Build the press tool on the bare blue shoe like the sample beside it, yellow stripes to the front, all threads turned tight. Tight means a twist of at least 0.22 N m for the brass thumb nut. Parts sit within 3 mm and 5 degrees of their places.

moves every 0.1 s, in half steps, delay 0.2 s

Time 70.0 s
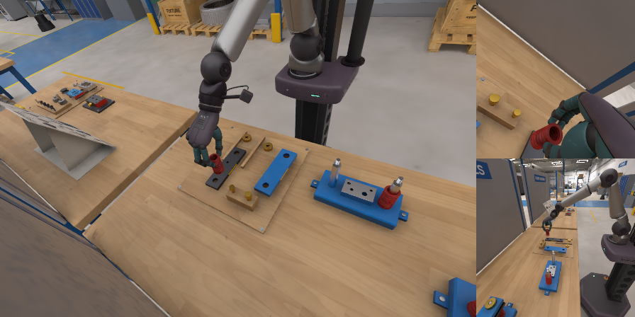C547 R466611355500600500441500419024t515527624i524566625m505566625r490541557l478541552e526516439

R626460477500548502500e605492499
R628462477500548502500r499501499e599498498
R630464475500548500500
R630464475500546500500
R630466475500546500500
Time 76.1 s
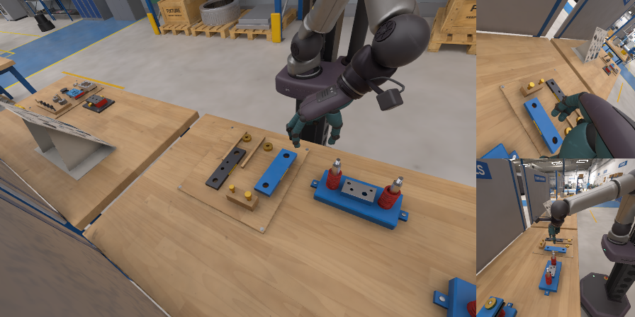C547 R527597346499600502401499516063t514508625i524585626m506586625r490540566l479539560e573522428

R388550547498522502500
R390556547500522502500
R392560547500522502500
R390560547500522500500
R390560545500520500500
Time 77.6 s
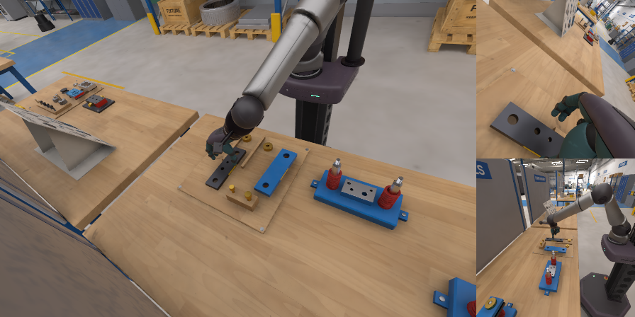C547 R466630371499600501416499554063t514508625i524585626m506586625r490540566l479539560e550534408

R500516502
R500532502
R502544504
R500542504
R500534504
R500526504
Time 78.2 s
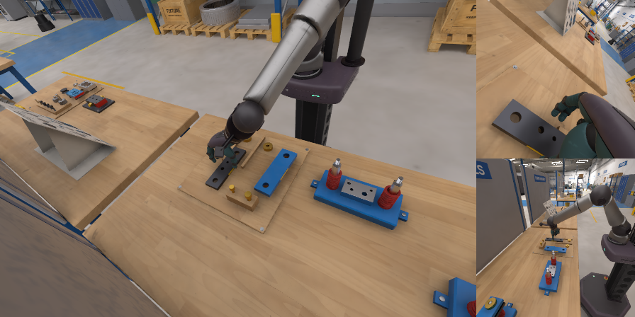C547 R466635370499600501415499553063t514508625i524585626m506586625r490540566l479539560e549536406

R500516504
R500506502
Rt501501500
hold
Rm500499500
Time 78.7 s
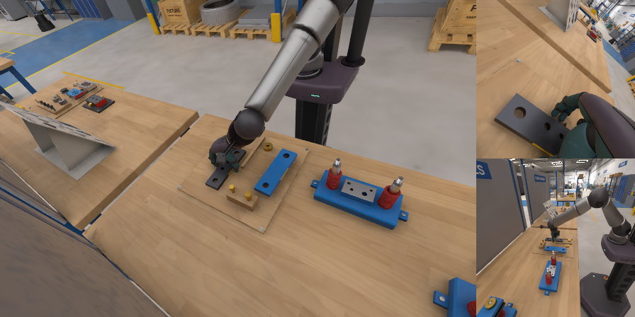C547 R466640371499600501416499554063t514507625i524585626m506586625r490540566l479539560e549539404

Rt501507500i500497500m500496500r500501499l500500499
Rt502519498i499491499m500490498r500500497l501500497
Rt503532495i499484499m500485497
Rt503537491i499482497m500482496r500500497l501501497
Rt503533491i499481497m499482496r500500497
Rt503533490m499482495r500500497l500500498
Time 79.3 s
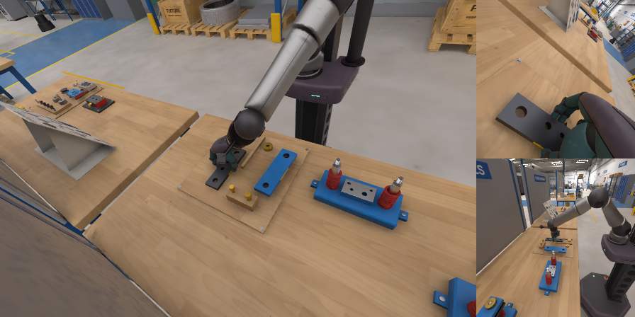C547 R466640370499600500415499553045t515518624i523578625m506578624r490540563l479539557e549539404

R500502504t503534490m499482495r500500497l500500498
R500494504l500500498
R500482504i498482496r500501497l500501498
R504456502500498502500
R510426499500494502500
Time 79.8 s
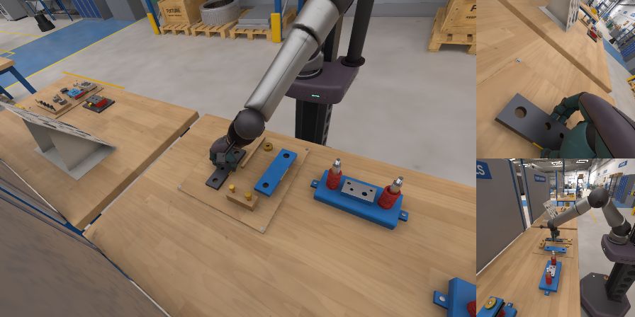C547 R466639370499600501416499553044t515518624i524577625m506577625r490540559l479540553e549539404

R529398491500486502500r500501499l500501498
R549384482500476500500
R570390470500466500500
R585406466500458500500r499501499
R591430465500456500500
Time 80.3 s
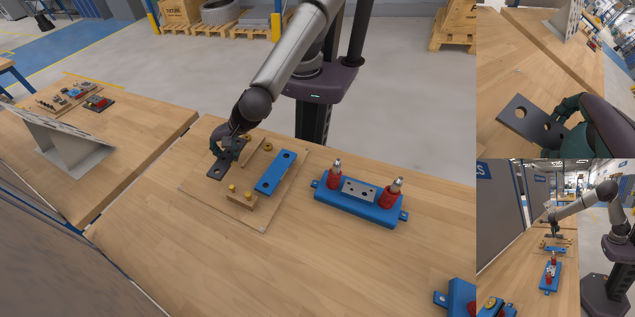C547 R472623368499600501411498545044t515518624i523577625m506577625r490542557l478541551e553531411

R593444463500454500500
R593456461500454500500
R593462461500454500500
R595470463500454498500
R593472463500454498500
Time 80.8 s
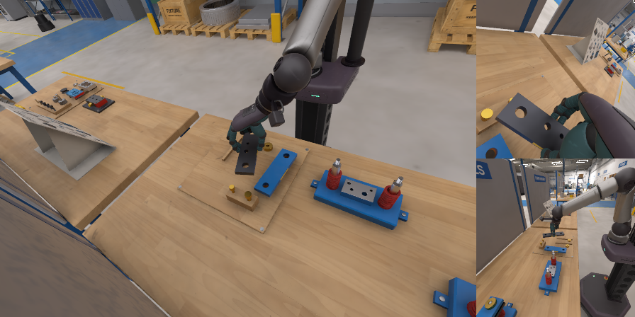C547 R491610360498600500401498513044t515518624i523577625m506577625r490542556l478542551e561520426

R593474463498454498500
R595474463498454500500
R595474461498454500500
R595474461500454500500
R593476463500454500500
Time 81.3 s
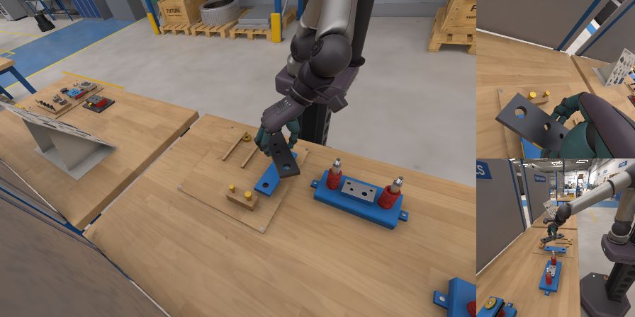C547 R512605351499600500402499479044t515518624i523577625m506577625r490542556l478542551e564516435

R593476463500452500500
R593476463500452498500
R593478463500454498500
R593480463498454498500
R593484463498454500500t502535489i499483496m500483495r500501500
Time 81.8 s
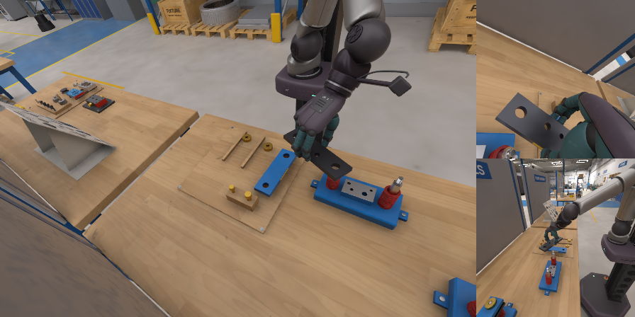C547 R532601342499600500416499446044t515518624i523577625m506577625r490542556l478542551e565514440

R593490463498454500500
R591500463500456500500
R576516471500462500500
R557526479500472498500
R531520490
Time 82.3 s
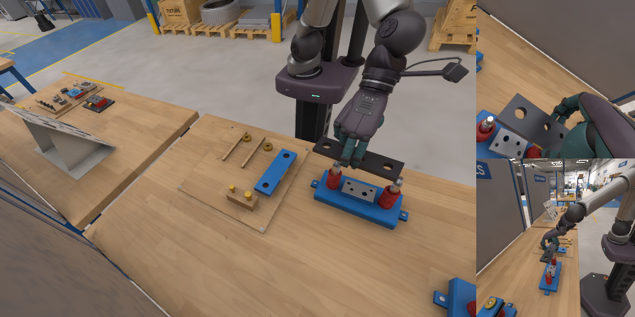C547 R552600334499600500438499421044t514518624i524576625m506577625r490543556l478542551e566514440

R512508497498494498500
R502496502498498500500
hold
hold
R500500502502502502500
